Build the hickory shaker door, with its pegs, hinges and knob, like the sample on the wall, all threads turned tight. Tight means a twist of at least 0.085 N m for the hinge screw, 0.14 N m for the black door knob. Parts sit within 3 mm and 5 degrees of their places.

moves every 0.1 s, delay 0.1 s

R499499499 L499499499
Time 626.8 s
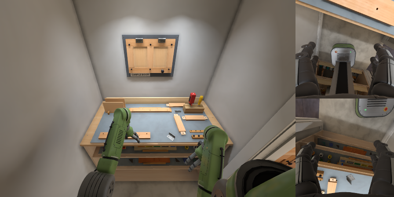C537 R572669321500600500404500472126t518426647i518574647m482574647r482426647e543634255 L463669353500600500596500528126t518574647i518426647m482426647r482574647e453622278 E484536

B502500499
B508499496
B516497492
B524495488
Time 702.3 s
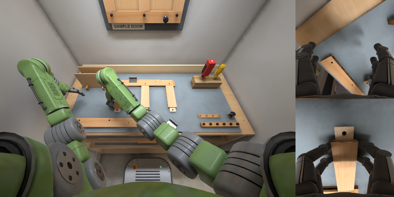C557 R448658341499600500400499499049t518468646i518533646m482533646r482468646e501612288 L382639334500600500553500585126t518574647i518426647m482426647r482574647e425601274 E500556

hold
Rt500517496i500474493m500473492r500525493 L505499501500503500500
Rt500501500i500499500m500499500r500501500 L510499503500506500500
Rt500499500i500501500m500501500r500499500 L516499506500510500500
Rt500499500i500501500m500501500r500499500 L520499509500514500500
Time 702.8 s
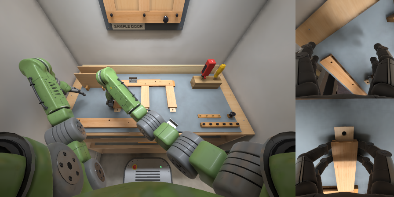C557 R448658341499600500400499499051t518467646i518534646m482534646r482467646e502612288 L384640335500600500557500582126t518574647i518426647m482426647r482574647e426601275 E500556

Rt500499500i500501500m500501500r500499500 L523499510500516500500
Rt500498500i500502500m500502500r500499500 L524499511500517500500
Rt500491500i500508500m500508500r500491500 L525499511501518500500
Rt500490500i500508500m500508500r500489500 L525499511501518500500
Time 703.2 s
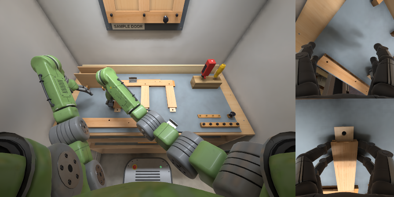C557 R447658341499600500400499499056t518464646i518536646m482536646r482465646e501612288 L393639340500600500574500567126t518574647i518426647m482426647r482574647e429600276 E500556

Rt500494500r500493500 L525499511500517500500
R501498498t500499500i500502500m500502500r500498500 L525498511500517500500
R501492499t500498500i500503500m500503500r500498500 L525498511500517500500
R501486499 L525499511500518499500
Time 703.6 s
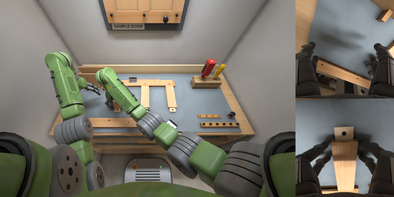C557 R447658341499600500400499499071t518456646i518543646m482544646r482456646e501612288 L403639345500600500589500545126t518574647i518426647m482426647r482574647e433599277 E500556

R501482499 L525499511500518499500
R501483499 L524499511501517500500
R501489499 L523498510501516500500
L521499509500514500500
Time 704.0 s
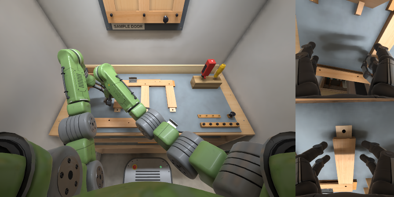C557 R447651341499600500400499499076t518454646i518546646m482546646r482454646e500609288 L414639351500600500598500519126t518574647i518426647m482426647r482574647e436598280 E500556

L517499507500511500500
L512499504500508500500
L506499501501504500500
hold
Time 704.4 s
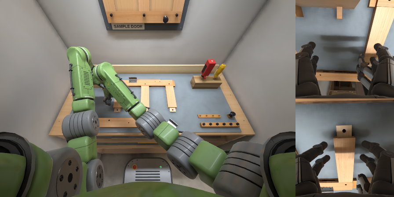C557 R447650341499600500400499499076t518454646i518546646m482546646r482454646e500609288 L420639354500600500600500503126t518574647i518426647m482426647r482573647e439597282 E500556

Rm500501500
L501499499500500500500r500501499
hold
R502498499 L501498499r500502499
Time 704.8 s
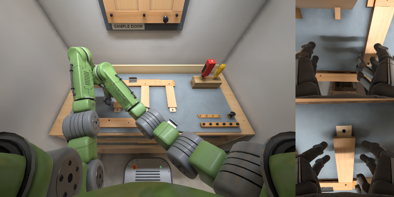C557 R447650341499600500400499499076t518454646i518546646m482546647r482454646e500609288 L421639354500600500600500501126t518574647i518426647m482426647r482573647e439597282 E500556

R502494499e499493501 L501494499e499495502
R501486499e499485501 L501486499e499488502
R501479499e499479501 L501479498r500501500e499481502
R501477498e499478501 L501477498e500479501
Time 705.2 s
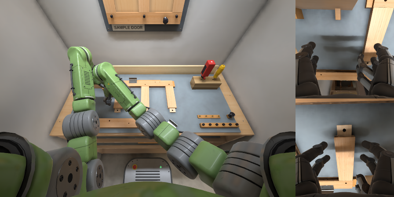C557 R447650341500600500400500499076t518454646i518546646m482546647r482454646e500607288 L421639354500600500600500501126t518574647i518426647m482426647r482575646e439596282 E500556

R501479498e499479501 L501479498r500500501e499480502
R501487499e499485501 L502486499e499487502
Lr500499501e500495502
L501500499r500498500
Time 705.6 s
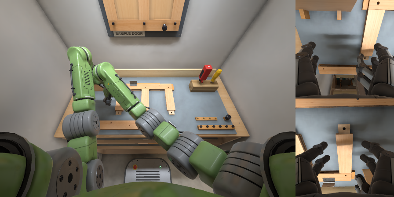C557 R447650341499600500400499499076t518454646i518546646m482546646r482454646e500608288 L421639354500600500600500501126t518574647i518426647m482426647r482576646e439596282 E500556

hold
hold
hold
Lr500501500 B500502500
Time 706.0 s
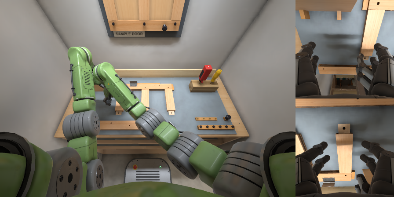C557 R447650341500600500400500499076t518454646i518546646m482546646r482454646e500608288 L421639354500600500600500501126t518574647i518426647m482426647r482573647e439597282 E500556

B500511500
Rm500499500 B501524500
B502536500
R494500499 B502542500
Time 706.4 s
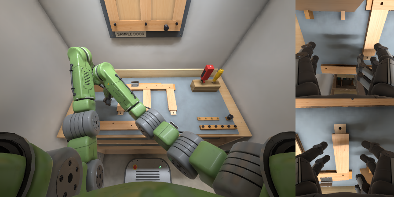C557 R446650341499600500400499499076t518454646i518546646m482546646r482454646e499608288 L420639354499600500600501501126t518574647i518426647m482426647r482574647e437597282 E500556

B501542501
B501535501
B501522500
Rm500501500 B500508500
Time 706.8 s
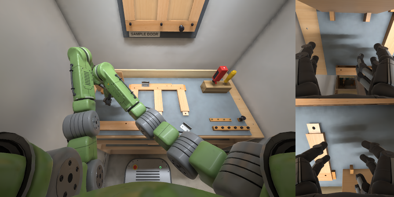C557 R449651341500600500400500499076t518454646i518546646m482546647r482454646e505608288 L423640354501600500600499501126t518574647i518426647m482426647r482574647e443597282 E500556

hold
hold
hold
hold
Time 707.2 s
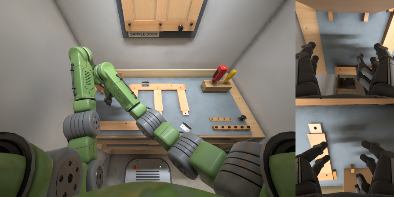C557 R447650341499600500400499499076t518454646i518546646m482546647r482454646e499609288 L421639354499600500600501501126t518574647i518426647m482426647r482574647e437597282 E500556

hold
hold
hold
hold
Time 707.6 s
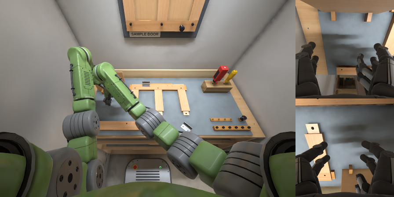C557 R448650341500600500400500499076t518454646i518546646m482546647r482454646e501608288 L421640354500600500600500501126t518574647i518426647m482426647r482574647e440597282 E500556

hold
B500498500
B500489500
B499474501
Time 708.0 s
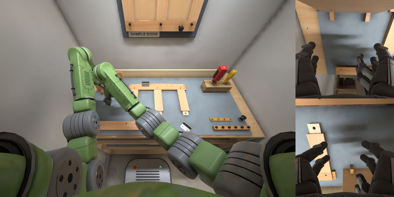C557 R447650341500600500400500499076t518454646i518546646m482546647r482454646e500608288 L421639354500600500600500501126t518574647i518426647m482426647r482574647e439597282 E500556

Rm500499500 B499461501
B499457500
B500463500
B500477500
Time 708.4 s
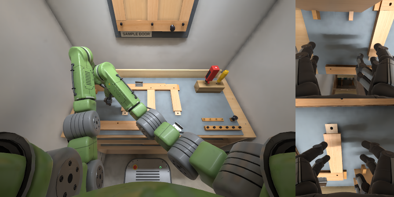C557 R448650341499600500400499499076t518454646i518546646m482546647r482454646e498609288 L422639354500600500600500501126t518574647i518426647m482426647r482574647e437597282 E500556

hold
Rm500501500
hold
hold
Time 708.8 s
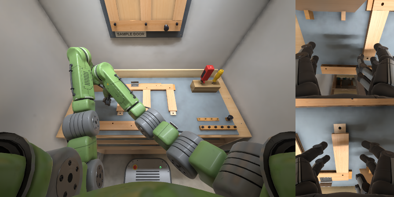C557 R446650341500600500400500499076t518454646i518546646m482546647r482454646e500608288 L420640354500600500600500501126t518574647i518426647m482426647r482574647e438597282 E500556

R507498499
hold
hold
hold
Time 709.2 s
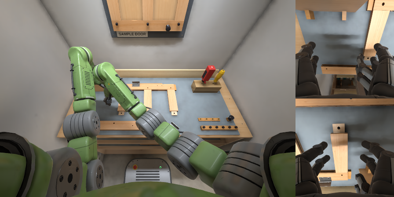C557 R447650341499600500400499499076t518454646i518546646m482546647r482454646e500608288 L421639354500600500600500501126t518574647i518426647m482426647r482574647e438597282 E500556

hold
Rm500499500
R505500497500499500500t500506500i500494500m500494500r500506500 L501499499
R515500495500497500500t500512500i500488500m500489500r500512500
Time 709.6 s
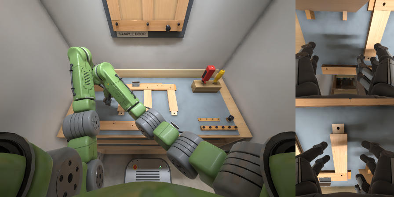C557 R448650341500600500400500499076t518454646i518546646m482546647r482454646e501608288 L421640354500600500600500501126t518574647i518426647m482426647r482574647e439597282 E500556

R527501491500494500500t500512500i500487500m500488500r500512500
R537502486500492500500t500512500i500488500m500488500r500512500
R543503483500490500500t500511500i500488500m500488500r500512500
R547504482500488500500t500511500i500489500m500488500r500512500
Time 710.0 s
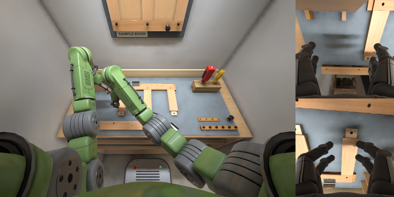C557 R457651338499600501400499491050t518467646i518533646m482534647r482466646e508613284 L421639354500600500600500501126t518574647i518426647m482426647r482574647e439597282 E500556

R550505482500488499500t500503499i500495499m500494499r500505499
R551505481499488499500t500514496i500480494m500479494r500520494
R551505481499488499500t500503500i500497500m500497500r500503500
R552505482499488499500t500507498i500490497m500489497r500511497
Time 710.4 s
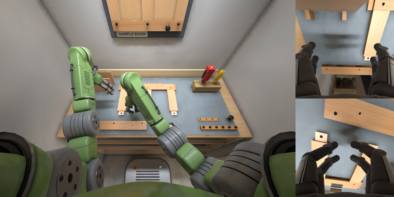C557 R478653330498600501404499473027t518478645i518521645m482521645r482479645e523618273 L421639355500600500600500501126t518574647i518426647m482426647r482574647e439597282 E500556

R551505482499487499500t500516494i500478491m500477490r500523490
R551505481500487498500t500497502i500505502m500505502r500495502
R551505481500488498500
R551505481499488499500
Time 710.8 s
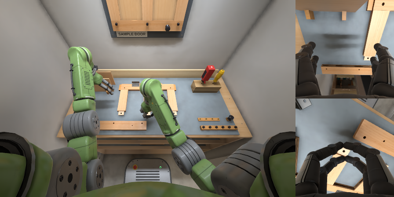C557 R502655322499600501411499454007t518487644i518510643m482510643r482490643e536620260 L421639355500600500600500501126t518574647i518426647m482426647r482574647e438597282 E500556

R550505481499488499500i500507502
R550505482500488499500
R549505482500488499500
R547505483500488499500e508493472 Le500501501
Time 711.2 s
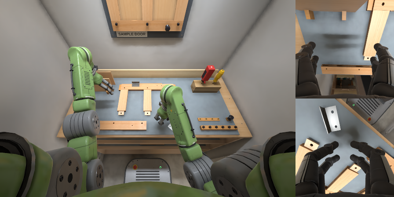C557 R524657314499600501421499439025t518479647i518521646m482521647r482479646e545620246 L421639355500600500600500501126t518574647i518426647m482426647r482574647e438597282 E500556

R539504486500490499500e504496478
R528503489500493499500e501499486
R517503493499496498500e500500492
R507501497e500499497
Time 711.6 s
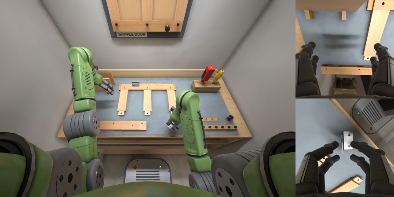C557 R538659309499600500430500429026t518479647i518521646m482521647r482479646e547619236 L421640355500600500600500501126t518574647i518426647m482426647r482574647e438598283 E500556

Re500499499
R501500499
hold
R501504499
R502512500501501500500
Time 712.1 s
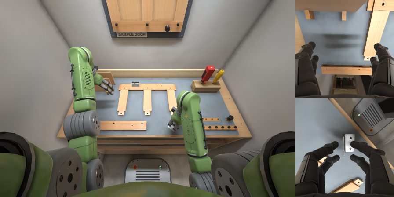C557 R540660309500600500430500428026t518479647i518521646m482521647r482479646e548619235 L421640355500600500600500501126t518574647i518426647m482426647r482574647e438598282 E500556

R503516500
R501517499
R500513499
R500506499
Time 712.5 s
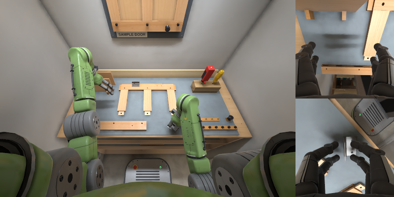C557 R540666309500600500430500429026t518479647i518521646m482521647r482479646e547623235 L421640355500600500600500501126t518574647i518426647m482426647r482574647e438598282 E500556

hold
hold
Rt500505500i500496500m500495500r500504500
hold
Rt500505500i500496500m500495500r500505500
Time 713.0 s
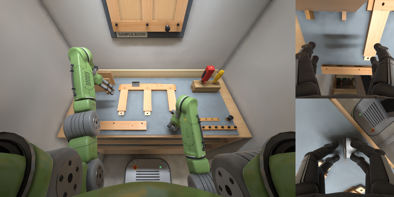C557 R540668309500600501430501429024t518480647i518520646m482520647r482480646e548624234 L421640355500600500600500501126t518574647i518426647m482426647r482574647e438598282 E500556

Rt500505500i500496500m500495500r500505500
Rt500505500i500496500m500495500r500505500
Rt500505500i500496500m500495500r500505500
Rt500505500i500496500m500495500r500505500
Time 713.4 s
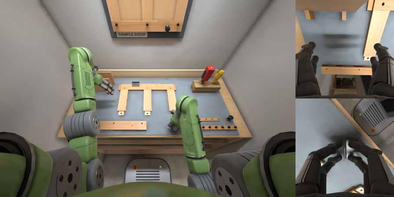C557 R540668309500600500430501429012t518487647i518515646m482514647r482486646e548624234 L421640355500600500600500501126t518574647i518426647m482426647r482574647e438598282 E500556

Rt500505500i500496500m500495500r500505500
Rt500505500i500496500m500495500r500505500
Rt500504500i500495500m500495500r500505500
Ri500495500m500499500r500502500
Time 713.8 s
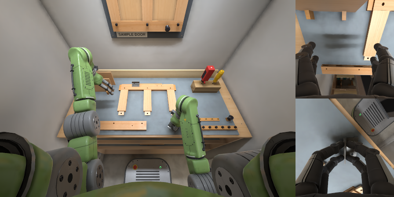C557 R540668309500600501430501429003t518492647i518511646m482509647r482491647e548624234 L421640355500600500600500501126t518574647i518426647m482426647r482574647e438598282 E500556

Rt500507497i500491496m500489495r500510496
Rt500519489i500474485m500472483r500527484
Rt500529480i500461471m500460469r500539470
Rt500531478i500459468m500458466r500541467
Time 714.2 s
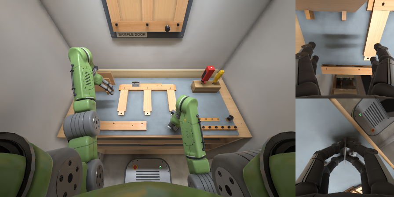C557 R540668309500600500430501429000t518495647i518508646m482507647r482493647e548624234 L421640355500600500600500501126t518574647i518426647m482426647r482574647e438598282 E500556

R500495499t500529479m500459467
R500488499i500460469
R500487499r500540469
R501492499
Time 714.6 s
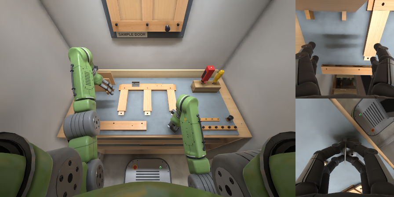C557 R540665309500600501430501429000t518496646i518508646m482506646r482494646e547623235 L421640355500600500600500501126t518574647i518426647m482426647r482574647e438598282 E500556

hold
hold
hold
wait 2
R499500499
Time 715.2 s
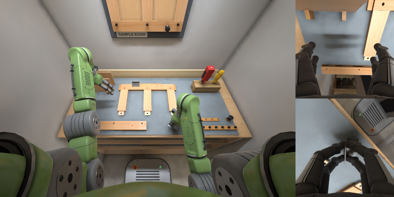C557 R540664309500600500430501429000t518496646i518508646m482506646r482494646e547622235 L421640355500600500600500501126t518574647i518426647m482426647r482574647e438598282 E500556

hold
hold
hold
B500504500
B500515499
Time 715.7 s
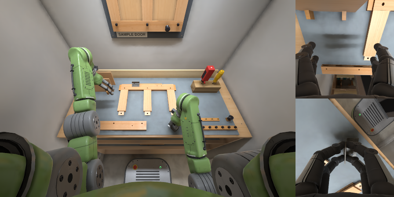C557 R540664309500600501430501429000t518496646i518508646m482506646r482494646e548622235 L421640355500600500600500501126t518574647i518426647m482426647r482574647e438598282 E500556

B500529499
B500539499
B500541500
B500535500
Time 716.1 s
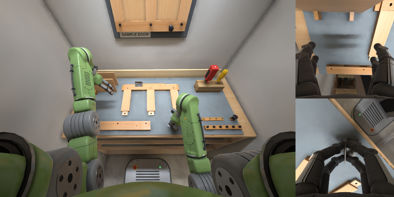C557 R538664309500600500430500429000t518496646i518508646m482506646r482494646e545622235 L420639355499600500600501501126t518574647i518426647m482426647r482574647e435598282 E500556

B500522500
hold
hold
hold
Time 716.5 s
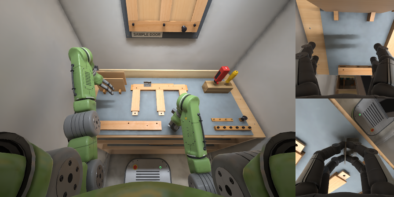C557 R542663309502600501430501429000t518496646i518508646m482506646r482494646e552622235 L423641355501600500600499501126t518574647i518426647m482426647r482574647e443598282 E500556

R501499498500500501500
R495498499
hold
hold
